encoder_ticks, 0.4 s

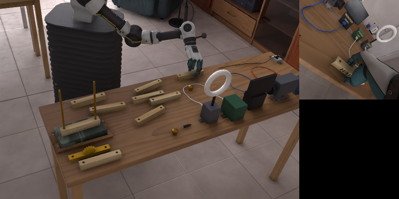R joints 51 -10 65 -49 -88 49, 647 -262 25, -7 -20 -98, 60 -79 12, 34, tips 15 23 124, 23 72 126, 6 72 125, -10 40 66, -22 39 60. Torso joints 209. Base. Camera 581 -1696 968, -8 77 -63, 98 17 8
2634,1939,2787,1493,1052,2602,34,15,23,124,23,72,126,6,72,125,-10,40,66,-22,39,60,209,0,0,2048

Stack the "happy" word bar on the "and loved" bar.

2634,1939,2787,1493,1051,2602,6,16,39,123,22,63,124,4,61,123,-10,40,66,-21,39,60,209,0,0,2048
